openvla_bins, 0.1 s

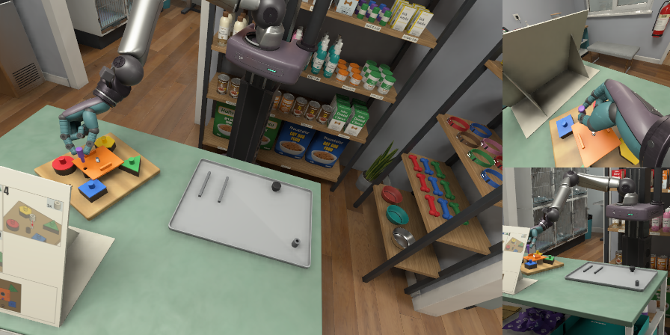R -429 -45 630, 0 100 8, -96 2 -29, 4, tips 16 33 124, 16 59 125, 6 44 67, -10 41 59, -22 40 54. Base. Camera 633, 21 -66 -72

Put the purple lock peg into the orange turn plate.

128 128 128 128 128 128 1 128 128 128 128 128 128 128 128 128 128 128 128 128 128 128 128 128 128
